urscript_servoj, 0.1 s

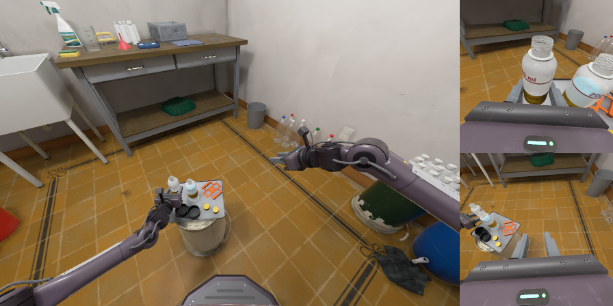R joints 45 68 -46 115 -47 -12 -97, 564 -186 711, 61 47 -64, 61 -79 0, 32. L joints 8 47 -52 89 28 -20 -128, 576 281 469, 92 1 -39, 1 -100 0, 48. Torso joints 434. Base. Camera 136 0 1149, 72 0 -69, 0 -100 0
servoj([0.7927, 1.1850, -0.7991, 2.0121, -0.8153, -0.2089, -1.6997]) # right
rq_move(180) # right
servoj([0.1414, 0.8170, -0.9098, 1.5448, 0.4963, -0.3423, -2.2358]) # left
rq_move(143) # left
set_torso([0.434])
set_base([0.000, 0.000, 0.0000])

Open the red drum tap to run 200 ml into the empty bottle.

servoj([0.7925, 1.1856, -0.7989, 2.0129, -0.8152, -0.2091, -1.6994]) # right
servoj([0.0846, 0.9270, -0.8995, 1.6902, 0.5038, -0.3673, -2.2254]) # left
rq_move(147) # left
set_base([0.000, 0.000, -0.0001])
